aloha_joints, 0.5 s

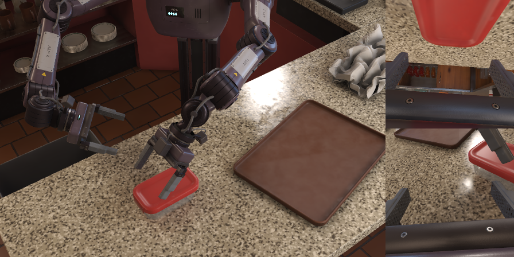R joints 94 29 -125 48 31 77 -69, 652 -94 135, -14 92 -37, 99 10 -12, 110. L joints 83 9 -52 33 -63 -14 53, 781 36 119, 48 -48 -73, 70 71 0, 110. Torso joints 725. Camera 1506 298 1023, -71 -15 -69, -18 98 -2
[1.445, 0.154, -0.900, 0.569, -1.108, -0.244, 0.923, 1.00, 1.641, 0.506, -2.183, 0.831, 0.543, 1.342, -1.211, 1.00, 0.725]

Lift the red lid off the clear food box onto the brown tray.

[1.624, -0.058, -1.388, 0.160, -1.027, 0.228, 1.025, 1.00, 1.567, 0.473, -2.123, 0.739, 0.595, 1.385, -1.308, 1.00, 0.728]
